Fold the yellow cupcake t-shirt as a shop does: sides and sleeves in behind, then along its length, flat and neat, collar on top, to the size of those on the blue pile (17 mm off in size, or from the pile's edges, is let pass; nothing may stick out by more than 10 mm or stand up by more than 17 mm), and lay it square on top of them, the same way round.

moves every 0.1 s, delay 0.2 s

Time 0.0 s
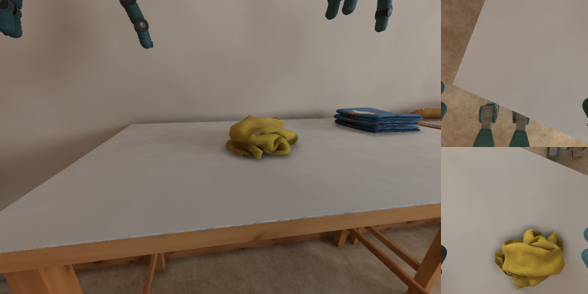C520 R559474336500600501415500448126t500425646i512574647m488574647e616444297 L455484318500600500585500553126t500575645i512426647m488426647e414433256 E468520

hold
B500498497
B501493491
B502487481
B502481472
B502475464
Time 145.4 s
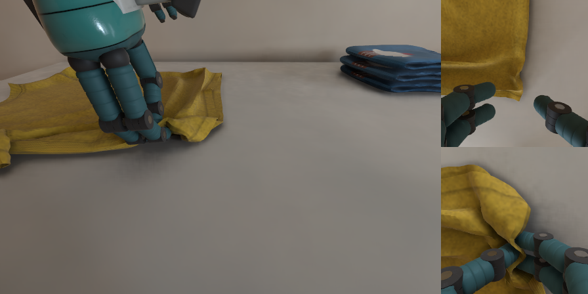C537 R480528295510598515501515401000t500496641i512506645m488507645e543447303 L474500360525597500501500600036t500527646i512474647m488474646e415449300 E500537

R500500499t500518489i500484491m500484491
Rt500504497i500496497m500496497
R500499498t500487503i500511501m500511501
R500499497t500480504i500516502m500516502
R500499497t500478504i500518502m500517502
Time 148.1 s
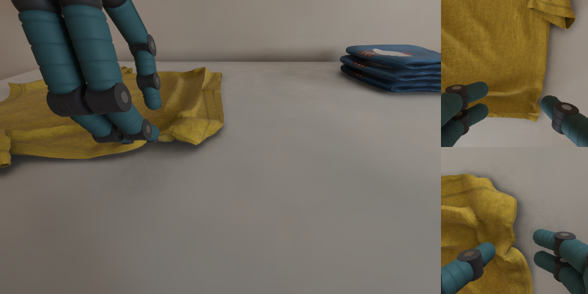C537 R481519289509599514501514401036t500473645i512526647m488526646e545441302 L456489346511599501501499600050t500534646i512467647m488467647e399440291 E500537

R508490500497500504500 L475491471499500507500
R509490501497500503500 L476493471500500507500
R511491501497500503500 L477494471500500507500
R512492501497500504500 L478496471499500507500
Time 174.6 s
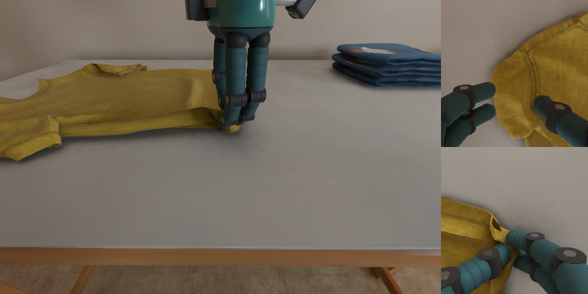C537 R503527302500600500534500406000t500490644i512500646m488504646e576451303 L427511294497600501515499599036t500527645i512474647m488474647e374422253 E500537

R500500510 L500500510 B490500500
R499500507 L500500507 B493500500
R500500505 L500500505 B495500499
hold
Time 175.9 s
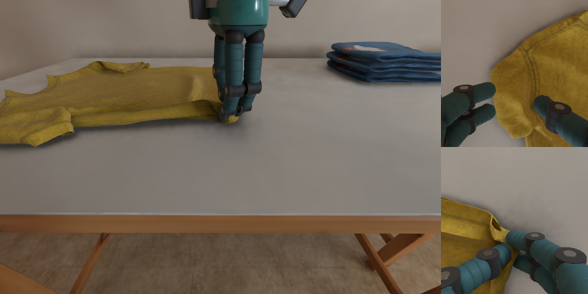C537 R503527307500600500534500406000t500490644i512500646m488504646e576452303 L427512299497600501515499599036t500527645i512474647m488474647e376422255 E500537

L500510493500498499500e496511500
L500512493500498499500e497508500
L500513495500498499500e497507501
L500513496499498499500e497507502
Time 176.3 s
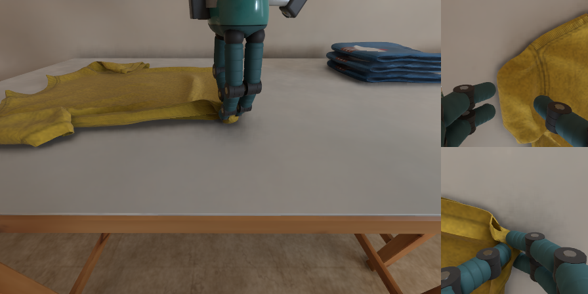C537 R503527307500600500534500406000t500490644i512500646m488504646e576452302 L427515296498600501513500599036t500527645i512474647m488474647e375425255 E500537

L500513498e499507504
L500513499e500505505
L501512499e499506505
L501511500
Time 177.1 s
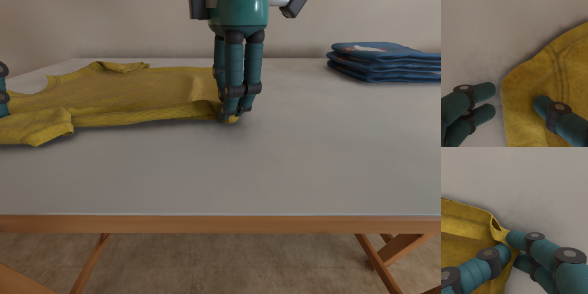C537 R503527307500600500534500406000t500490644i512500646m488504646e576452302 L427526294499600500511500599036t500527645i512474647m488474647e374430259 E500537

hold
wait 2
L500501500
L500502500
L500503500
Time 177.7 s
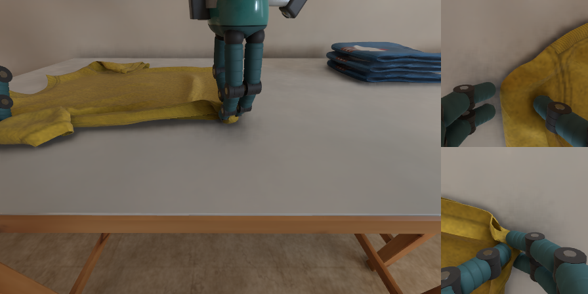C537 R503527307500600500534500406000t500490644i512500646m488504646e576452303 L427527294500600500511500599036t500527645i512474647m488474647e374430259 E500537

hold
L500502500
L500502500
L500502500
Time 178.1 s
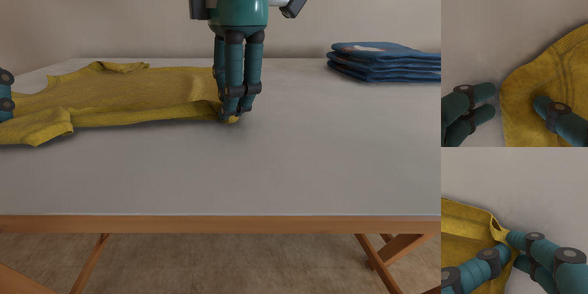C537 R503527307500600500534500406000t500490644i512500646m488504646e576452302 L427528294499600500511500599036t500527645i512474647m488474647e375430260 E500537

L500502500
L500502500
L500502500
L500503500
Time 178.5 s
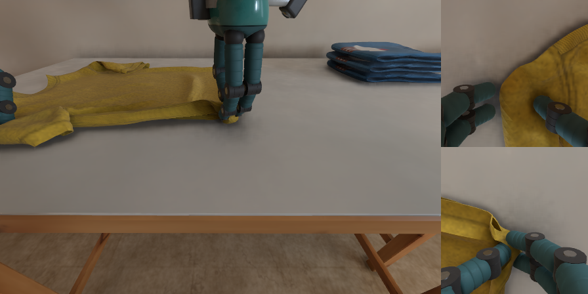C537 R503527307500600500534500406000t500490644i512500646m488504646e576452303 L427529294499600500511500599036t500527645i512474647m488474647e375430260 E500537

hold
hold
Lt500498501i500503500m500503500
L499502500t500496499i500504499m500504499
L499502501t500498500i500503500m500503500
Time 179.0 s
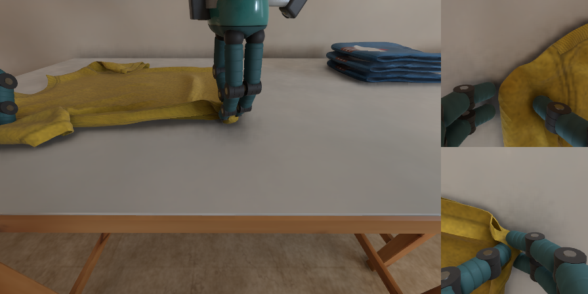C537 R503527307500600500534500406000t500490644i512500646m488504646e576452303 L427529295499600501511500599035t500526645i512474647m488474647e375431261 E500537

L500502501t500496499i500503499m500503499
L500502502t500486496i500511497m500510497
L500502502t500475490i500519493m500519493
L500502501t500472487i500522492m500522492
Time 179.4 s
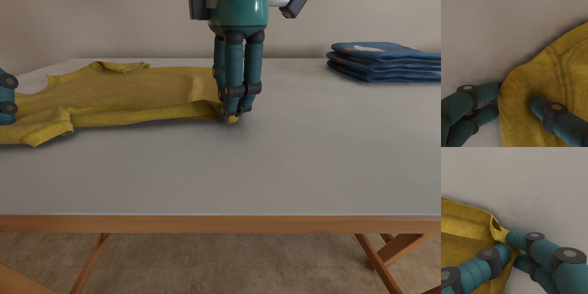C537 R503527307500600500534500406000t500490644i512500646m488504646e576452303 L427529295500600501511500599027t500523644i512478646m488478646e375430261 E500537

L500501502i500518493m500518493
L500501502t500485493i500515495m500514495
L501501502m500515495
L501502503t500484492i500515494
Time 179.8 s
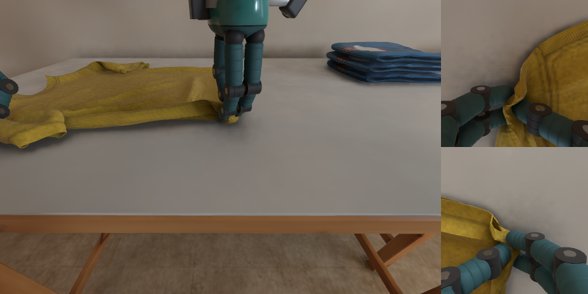C537 R503527307500600500534500406000t500490644i512500646m488504646e576452303 L427530296499600500511500599000t500505639i512491642m488491642e376431262 E500537

L500502503t500483491i500516493m500516493
L500502502m500517493
Lt500483490i500517492
Lt500482490
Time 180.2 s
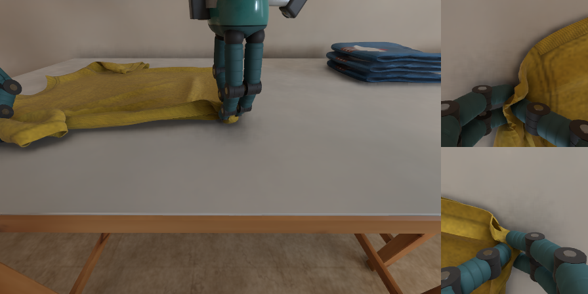C537 R503527307500600500534500406000t500490644i512500646m488504646e576452303 L428530297499600500511500599000t500505640i512491644m488491643e376430263 E500537

Li500518492
Lm500518492
hold
L499502501
Lt500481489
Li500519491
Lm500519491
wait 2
E508496
E532485
E561471
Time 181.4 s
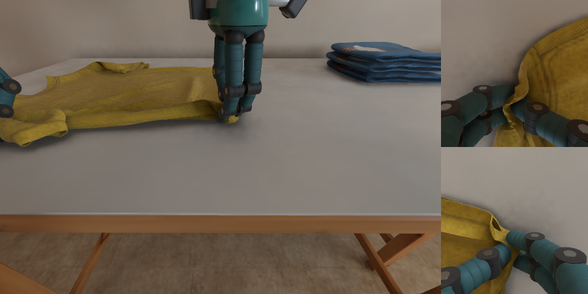C537 R503527307500600500533500406000t500490644i512500646m488504646e576452302 L428530298500600500511500599000t500505641i512492645m488492644e376430264 E500537

E583461
E583461
E561471
L500502501
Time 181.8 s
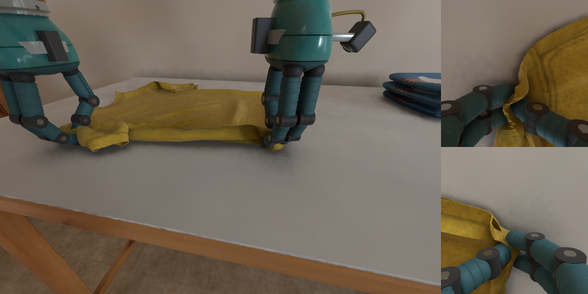C530 R523530303500600500509500400000t500490644i512500646m488504646e593455280 L448533312499600500536500593000t500505641i512492645m488492644e389433292 E515530

hold
hold
hold
hold
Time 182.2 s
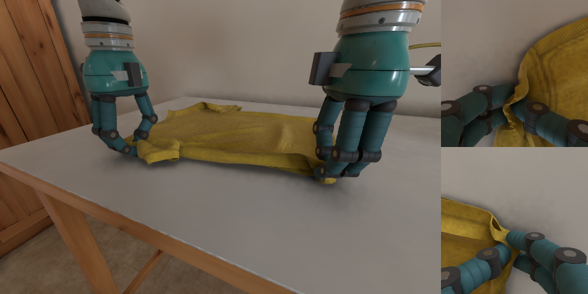C526 R535532298500600500493500400000t500490644i512500646m488504646e600457264 L462535319499600500550500587000t500505641i512492645m488492644e401435309 E524526

hold
R501496501 L500498501
R501492502 L500494501e493503497
R501491503 L500490502500500499500t500480488
R502492503 L500489502i500519490
R502493503499501500500 L501488504
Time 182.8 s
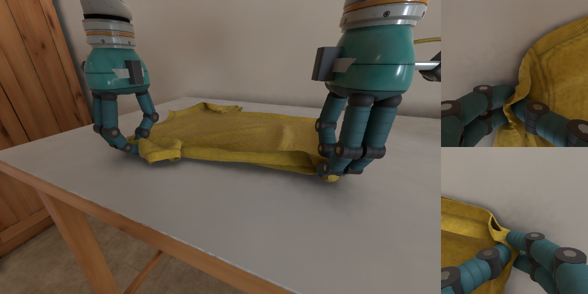C526 R536530298500600500492500400000t500490644i512500646m488504646e600456264 L463533320499600500550500587000t500505641i512492645m488492645e400435308 E524526

R503495504498502501500 L501488504m500519490e496501497
R502496504498503501500 L502489505e496503498
R502497504498504501500 L502490505e497503499
R502497505498505500500 L502490507499499501500
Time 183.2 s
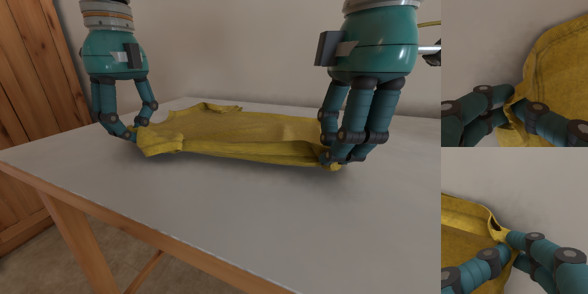C526 R536527300500600499491499400000t500490644i512500646m488504646e600454263 L463528321500600500550500586000t500505641i512492645m488492645e398436307 E524526

R503497506497505501500 L503490508498498501500
R503498505497505501500 L505490510497498501500
R503498505497505501500 L505490512496498502500
R502498506497505501500 L506491514496498502500
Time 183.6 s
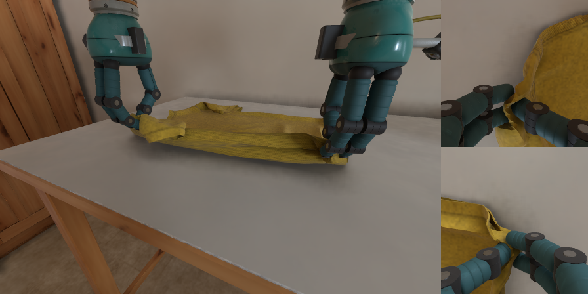C526 R537525302498600495485495401000t500490644i512500646m488504646e600454264 L464524324500600499549501587000t500505641i512492645m488492645e398436307 E524526

R503498506497505501500 L507492516496498502500
R503498506497505501500 L507493516496498502500
R503499506497505501500 L507494516496498502500
R503500506497505501500 L507496516496498502500
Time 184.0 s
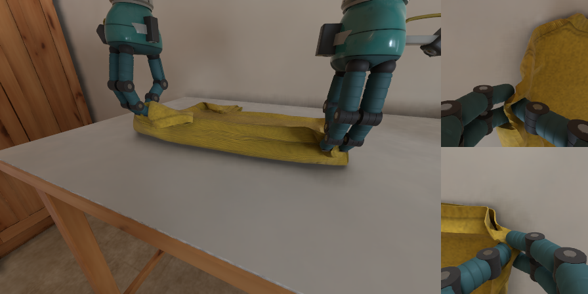C526 R539524304496600491477490403000t500490644i512500646m488504646e600455264 L466520330497600493546508588000t500505641i512492645m488492645e403434310 E524526

R503500507497505501500 L507499516496498502500
R503500507496505501500 L507501516496498502500
R502500506496505501500 L508503516496499502500
R502501506496504500500 L507506515496499502500i500520490e521502510
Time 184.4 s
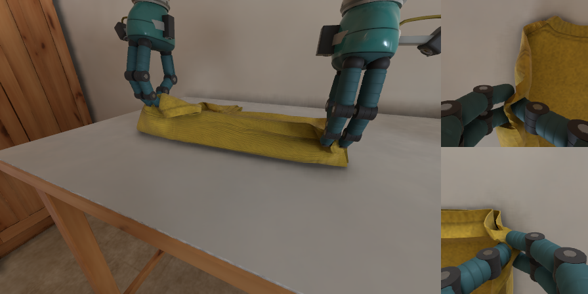C526 R540524307493599486469484406000t500491644i512500646m488504646e598456265 L470518338494599485543516589000t500505641i512492645m488492645e412434315 E524526

R503502506496504501500 L506507515496499502500
R503503507496504501500 L506507514496499502500
R503503506496504501500 L506508513496499502500
R503503506497503500500 L505508512497499502500
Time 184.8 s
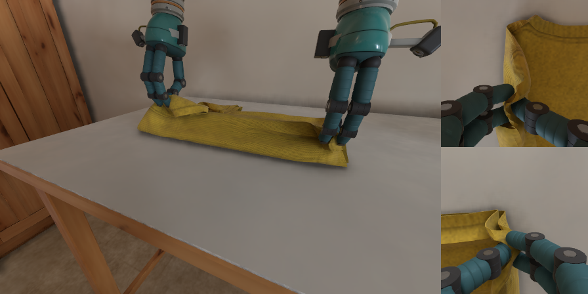C526 R541524309491598481464479409000t500491644i512500646m488504646e597458266 L472520344491597480541522588000t500505641i512492645m488492645e419435318 E524526

R503503506497503500500e494502504 L505508510497499501500
R502504505497503501500e494501504 L504508508498499501500
R502504505497503501500 L503510507498500501500
R503506505497503500500 L503510507498500501500
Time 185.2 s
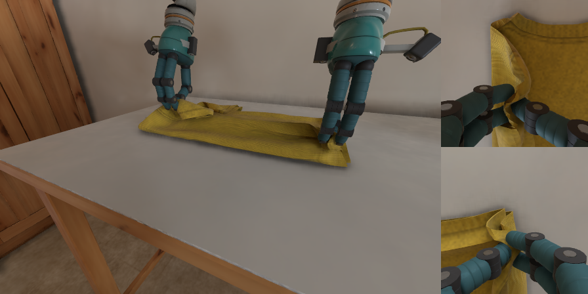C526 R542526312490596476460474412000t500491644i512500646m488504646e595459268 L475523349489596474539528588000t500505641i512492645m488492645e426439322 E524526

R503507505497503500500 L503509506
R502507505497502501500 L502508505499500501500
R501507504498502501500 L502508504
R501505502499501500500 L501505502499500500500
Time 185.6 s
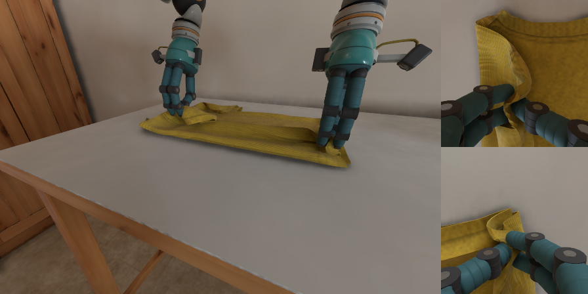C526 R543528314488595472456469416000t500491644i512500646m488504646e592461269 L476527352488595471538531587000t500505641i512492645m488492645e431442324 E524526

hold
hold
L500500500
hold
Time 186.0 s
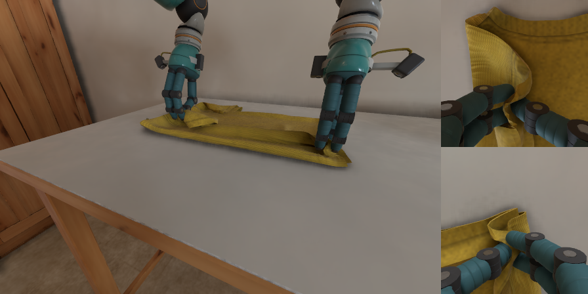C526 R544530315486594470455467417000t500491644i512500646m488504646e591463270 L476530352487594470538533586000t500505641i512492645m488492645e433444325 E524526

R500499500 L500499500
R499496498 L500498499
R499495497 L499496498
R499495496 L499496498
R499496496 L499497498
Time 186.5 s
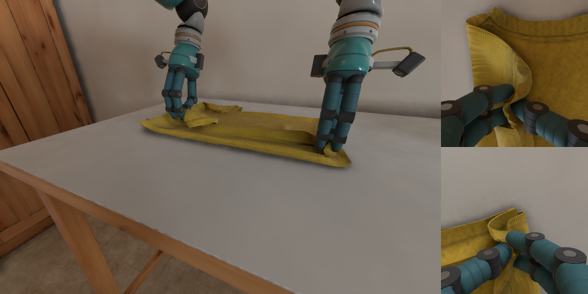C526 R543529315487594470455467417000t500491644i512500646m488504646e591463270 L476529352487595470538533586000t500505641i512492645m488492645e433444325 E524526

R499498496 L500499498
R498501497 L500500498
R498504497 L500502499
R499506497 L499504499
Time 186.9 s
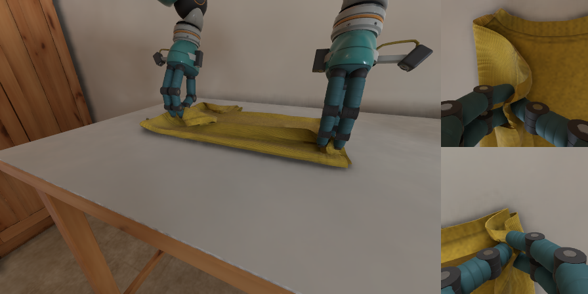C526 R543528313487595470455467417000t500491644i512500646m488504646e593462269 L476528351487595470538533586000t500505641i512492645m488492645e432443324 E524526

R500506498 L499505499
R500505499 L500505500
hold
R499502500
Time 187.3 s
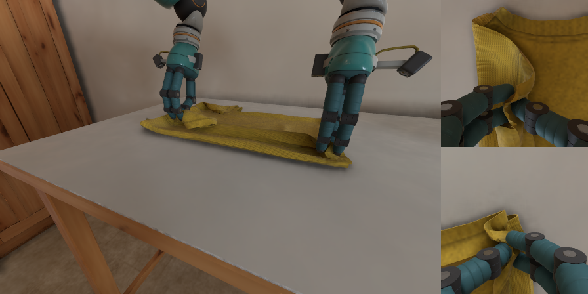C526 R542530312487594470455467417000t500491644i512500646m488504646e593463269 L476529351487595470538533586000t500505641i512492645m488492645e432443324 E524526

hold
R500500500
hold
Rt500527483i500478486m500478487 Li500519490m500519491
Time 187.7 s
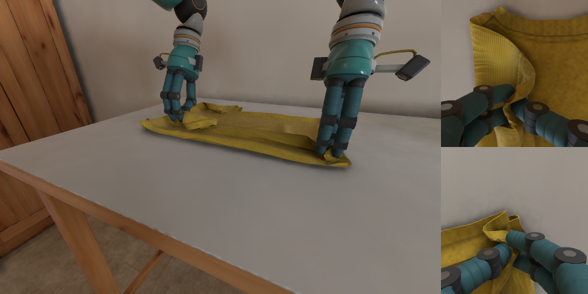C526 R542531312487594470455467417000t500491644i512500646m488504646e593463269 L476530351487595470538533586000t500505641i512492645m488492645e432444324 E524526

R500500501501500499500t500517490i500489492m500488492 L500500500502500500500t500490494i500511494m500511495
R501500501503499499500t500499498i500509499m500506498 L501500501503500499500t500506502i500496500m500496500
R501500501504499499500t500487501i500520501m500517500 L501499502504500498500t500517504i500487501m500487501
R501500502505499498500t500484502i500522501m500518501 L501499502505500498500t500519505i500485502m500485502
R501500502506498498500i500518501m500516501 L501500502505500498500t500515503
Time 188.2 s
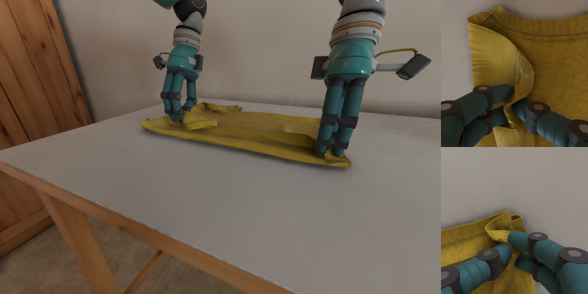C526 R543531312488596473456471415003t500488643i512507645m488509645e594463269 L476530351489596474539529588005t500510643i512488645m488488645e430443324 E524526

R501500502506498498500t500495501i500508501m500507501 L501500502506500497500t500506501i500495501m500495501
R501500502506498498500i500501500m500501500 L501500503506500497500t500501500i500499500m500499500
R500499503506498498500i500499500e501492499 L501500503506500498500
R501500502505498498500t500501500 L501500502505500498500
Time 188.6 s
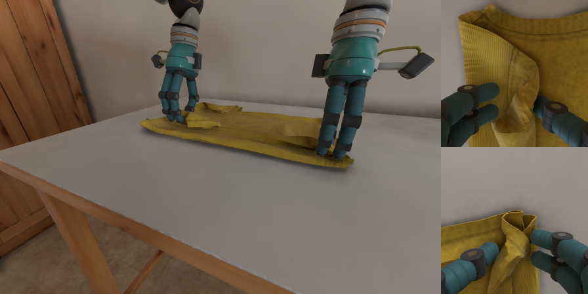C526 R543531314491598481457479412030t500476645i512523647m488523646e595461268 L477530353492598481540521590029t500524646i512478647m488477647e428442323 E524526

R501500502505499498500t500505498i500497499m500497499 L501500502505500498500
R501500501504499498500t500508498i500495499m500495499 L501500502504500498500
R501499502503499498500t500506498m500496499 L501500501503500498500
R500500501502499499500t500503500m500498500 L501500501502500499500
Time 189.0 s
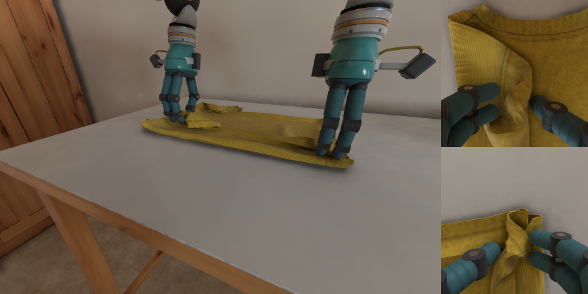C526 R543531315495599488458487410025t500479645i512521646m488521646e596459267 L477530354495599489540513591029t500524646i512478647m488478646e425440322 E524526

hold
Rt500499501
Ri500500501
Rt500498501
R500500500501500500500m500501501 L501500500502500499500
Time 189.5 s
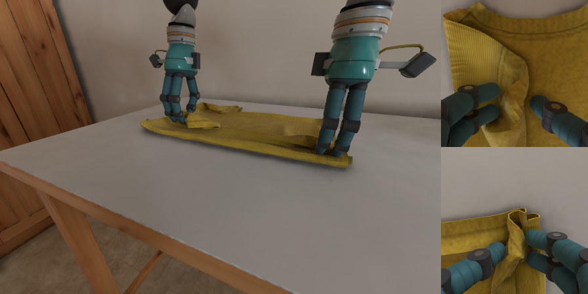C526 R543531315496600491459490409018t500483644i512518646m488518646e596458267 L478530354496600491540510591029t500524646i512478647m488478646e424440322 E524526

R501500501503500499500 L501500501503500499500
R501500501504500498500 L502500503504500499500
R501500502504500498500m500499500 L503500504505500498500
R502500504505500498500 L504501505505500497500
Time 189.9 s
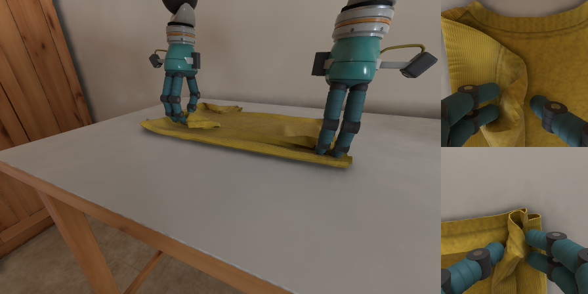C526 R544531315497600494459493409021t500481645i512518646m488519646e597458266 L478530354497600494540507591029t500524646i512478647m488478646e424440321 E524526

R502500505505500498500 L504501507506500497500
R503500506505500498500 L505500508506500497500e501496499
R503500507506500497500 L506500508506500497500
R503500508506500497500 L507500509506500498500
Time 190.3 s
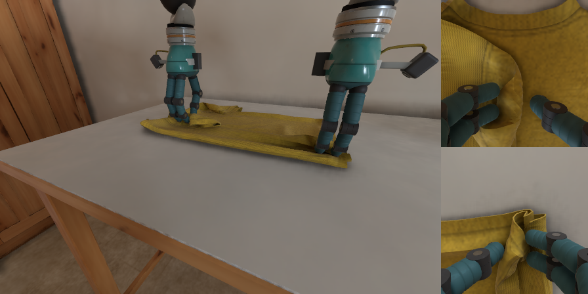C526 R545531318501600502459502409020t500481645i512518646m488519646e598457266 L480531358502600503541496591029t500524646i512478647m488478646e423439321 E524526

R504500509505500498500 L506500510506501498500
R504500509504500498500 L507500512504500498500
R504500509504500498500t500496500i500504500m500503500 L507500512502500499500
R504499510503500499500 L508499513
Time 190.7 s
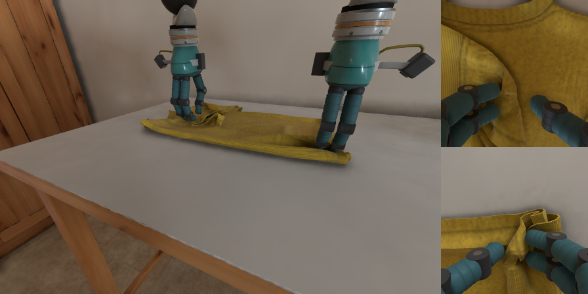C526 R546531321504600509459509409020t500481645i512518646m488519646e598456266 L483530362505599511541488590029t500524646i512478647m488478646e423438321 E524526

R505498511 L507499513501500499500
R505498510501500499500 L507499511502500499500
R504498508 L505499509
R502498505501500500500 L503500505
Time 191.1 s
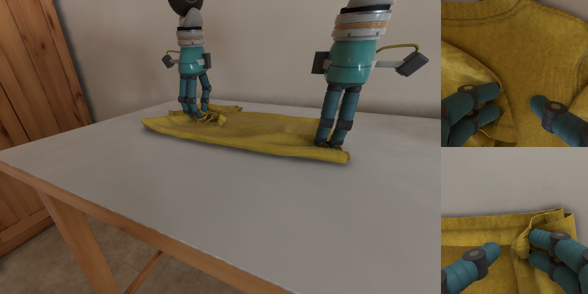C526 R548530326505599512460513409027t500478645i512522647m488521646e597456266 L486530367506599513541486590029t500524646i512478647m488478646e427440322 E524526

L501500502
hold
hold
hold
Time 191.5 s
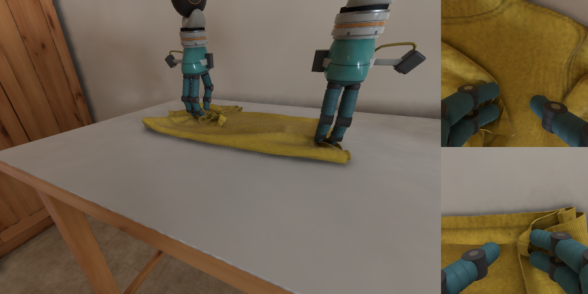C526 R549529327506599513460514410028t500477645i512522647m488522646e596456266 L487530369506599514541485590029t500524646i512478647m488478646e428440323 E524526

Rt500498500i500501500m500501500 L500499500t500501500i500499500m500499500
R500496500t500495500i500504500m500504500 L500494500t500509500i500491500m500491500
R500492500m500504500e500492499 L500488501t500516500i500484500m500484500
R500489500 L500485501m500486500
R501488499 L500483501t500501500i500498500m500498500
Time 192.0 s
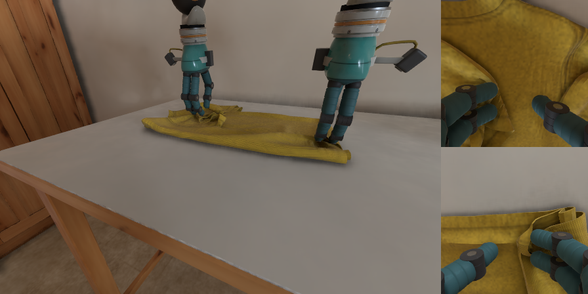C526 R549528327506599513460514410032t500475645i512524647m488524647e597456266 L487528369506599514541485590037t500528646i512474647m488474647e428440322 E524526

R501487500 L501481501t500504500i500495500m500495500
R500488500 L500481500500500501500t500512500i500488500m500488500
R500489500 L501480500500500503500t500522500i500479500m500479500
R501490499500501500500 L501478500500499504500t500523500i500474500m500474500e507488497
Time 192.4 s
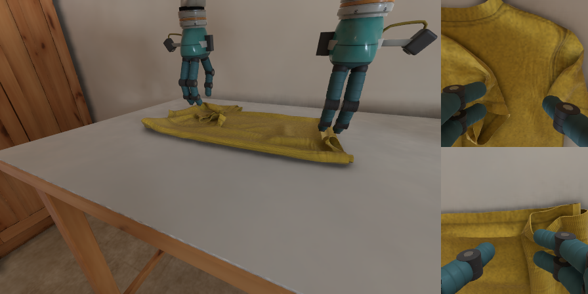C526 R549523327506599513460514410036t500473645i512526647m488526647e597452266 L487520370506599514541485590056t500537646i512464647m488464647e427437321 E524526

R502490499500503501500 L502477499500499504500t500527499i500475500m500475500e507486496
R502491499499504503500 L502476498501500504500t500520499i500480499m500480499
R503491500499505503500 L502475498501500505500t500513499i500488499m500488499
R504492499499505503500 L503475498500500505500
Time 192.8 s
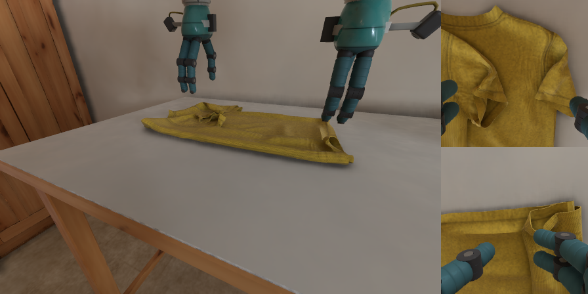C526 R550518327505599513457514411036t500473645i512526647m488526647e597450265 L488511369500599514541487590116t500567646i512434647m488434647e429432320 E524526

R504491499499506503500 L503474497500499505500
R504492499499506503500 L504473496500499505500
R505491499499506503500 L505473495500500505500
R506492499499506504500 L505473495501500505500
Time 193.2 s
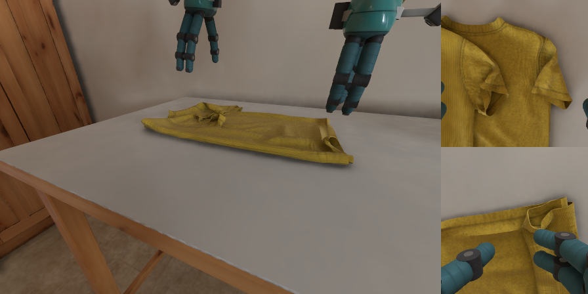C526 R551515326501599511449510415036t500473645i512526647m488526647e599449263 L489499368493599515541489591126t500575645i512426646m488426646e432428318 E524526

R506492499499506504500 L506472495501499505500
R507493499499505503500 L506473494500499505500
R508493498499505503500 L506473493500500505500e514486493
R508493498499506503500 L507473493501500505500
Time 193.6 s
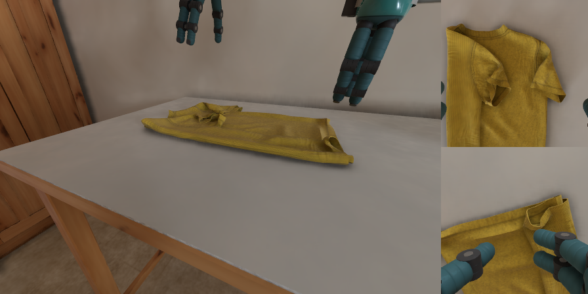C526 R554511326497599510441506419036t500473645i512526647m488526647e602448261 L491487366486598515541492591126t500576645i512426646m488426646e437423317 E524526

R508493498499506503500 L507473492501500505500
R509494498499506503500 L507474491500499505500
R509495498499505503500 L508475491500499505500
R509496498499505503500e507496492 L508475491500500505500
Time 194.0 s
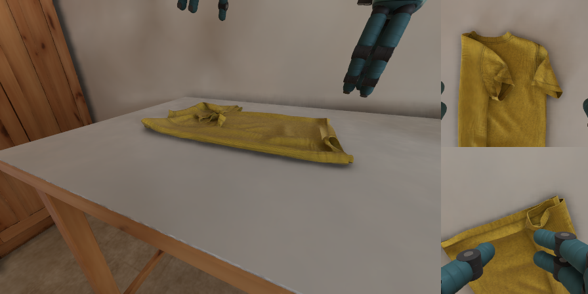C526 R557508325493599509434502425036t500473645i512526647m488526647e604448259 L494475363479596516542494591126t500576645i512426646m488426646e442417314 E524526

R509496498499505503500 L508476491501500505500
R510496498499505503500 L508477491501500504500
R510497498499505503500 L508478490500499504500
R509498498500505503500 L507480490500499504500
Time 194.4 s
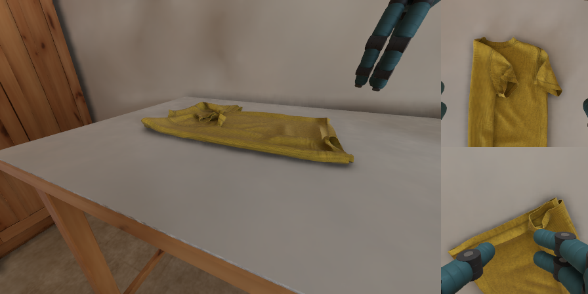C526 R561506324489599508429498430036t500473645i512526647m488526647e607447256 L497464359472594517541496591126t500576645i512426646m488426646e449413311 E524526

R509498499500504502500 L508481491500500504500
R508499498499504502500 L508481491500500504500
R508499498499504502500 L507483491501500503500
R508499499499504502500 L506485491501500503500
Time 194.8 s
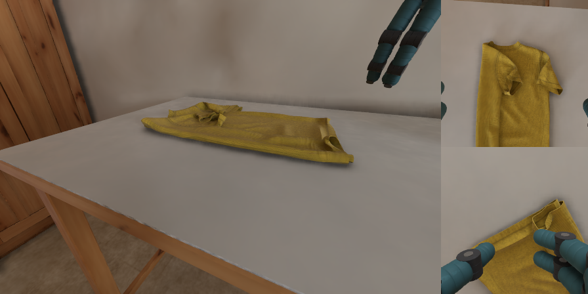C526 R565505323486599508424494435036t500473645i512526647m488526647e610447253 L500455355466593517541499591126t500576645i512426646m488426646e455410308 E524526

R507499499500503502500 L505486492500500503500
R506500498500502502500 L505488493500500502500
R504500499 L503493496
R501500500500501500500 L501498499500499501500
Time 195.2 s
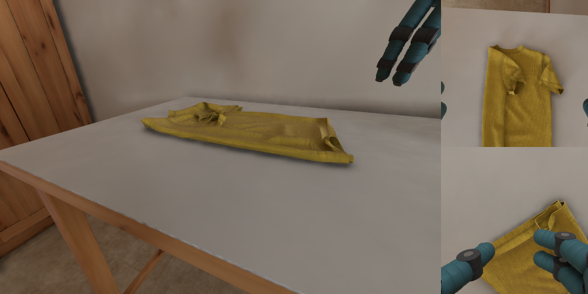C526 R568505323483598508421491439036t500473645i512526647m488526647e612448251 L503448351462591517541500591126t500576645i512426646m488426646e460408305 E524526

hold
L500501501500500500500
L500500500 B501500500
B510503500
